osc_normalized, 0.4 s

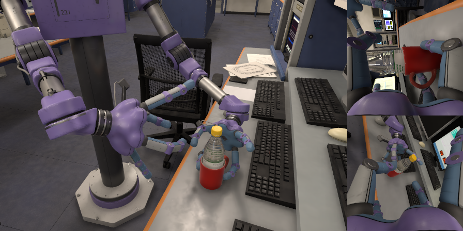R 723 141 239, -5 90 -43, 100 6 0, 68, tips 0 -44 179, 142 0 161, 0 44 179, -146 0 158. L 729 281 90, 63 -76 -17, -62 -36 -70, 187, tips 0 66 177, 89 0 179, 0 -140 161, -63 0 181. Camera 1196 -50 621, -78 32 -54, 38 93 0

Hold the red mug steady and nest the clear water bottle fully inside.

[0.001, -0.034, 0.022, 0.001, 0.004, 0.006, 0.30, 0.000, 0.000, 0.000, -0.006, 0.000, 0.005, 0.000, 0.000, 0.000, 0.000, 0.000, 0.000, 0.003, 0.002, -0.003, 0.000, 0.000, 0.000, -0.87, 0.000, 0.000, 0.000, 0.000, 0.000, 0.000, 0.000, 0.000, 0.000, 0.000, 0.000, 0.000]
